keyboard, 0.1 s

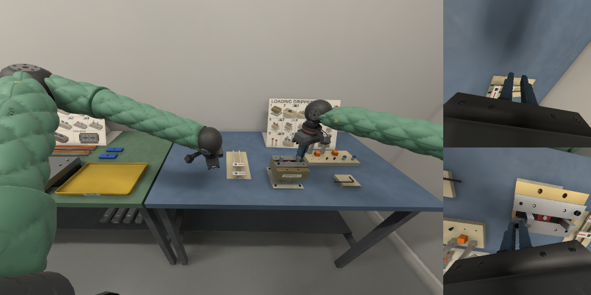R 359 423 528, 0 100 0, -93 0 -37, 9. L -41 438 501, 0 87 50, -19 -49 85, 15. Base. Camera 552, 0 58 81, 100 0 0

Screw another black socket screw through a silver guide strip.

R> e11 x8
